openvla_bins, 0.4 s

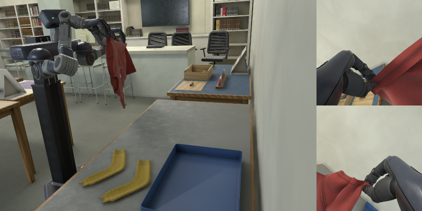R -275 -388 1369, 66 72 23, 75 -61 -23, 0, tips 15 39 124, 21 50 125, 7 50 126, -12 47 122, -28 49 109. L -251 -450 1748, 58 78 23, -81 53 25, 2, tips 16 -35 125, 22 -52 126, 8 -53 127, -13 -47 121, -27 -49 109. Base. Camera 599, -5 -94 -32

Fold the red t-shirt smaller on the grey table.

128 128 128 128 128 128 0 128 128 128 128 128 128 128 128 128 128 128 128 128 128 128 128 128 128 128 128 128 0 128 128 128 128 128 128 128 128 128 128 128 128 128 128 128 128 128 128
